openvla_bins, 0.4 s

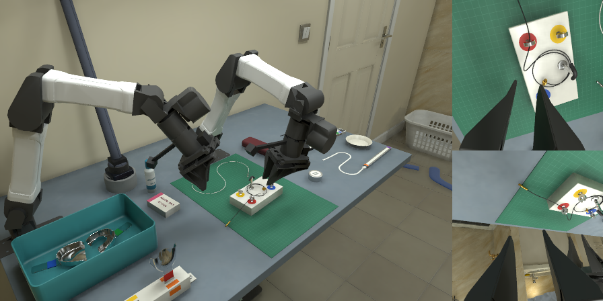R -59 83 859, 60 73 34, 12 -50 86, 34. L 115 79 938, -19 82 53, -32 -57 76, 25. Camera 617, 0 -88 -48

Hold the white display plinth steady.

168 127 184 118 116 95 106 124 134 128 138 92 112 85
